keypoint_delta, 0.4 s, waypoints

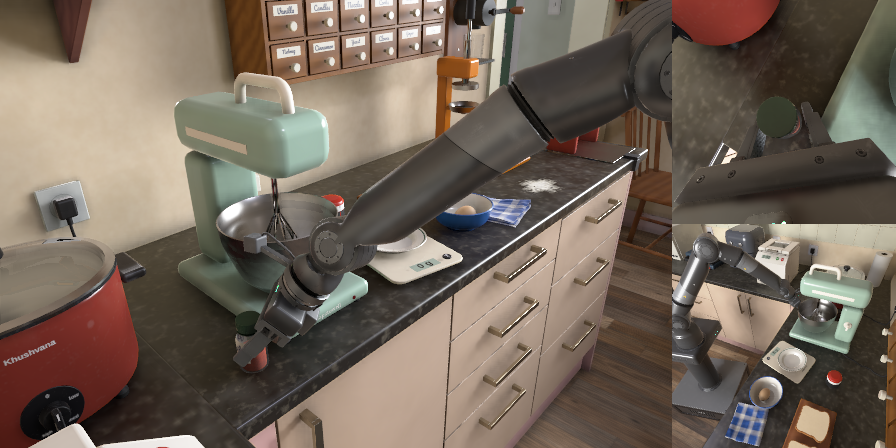R -149 471 600, -65 76 8, 13 0 99, 49. Camera 510, -2 43 90, 100 4 0

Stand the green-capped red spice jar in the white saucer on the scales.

R500500500501500510498500490
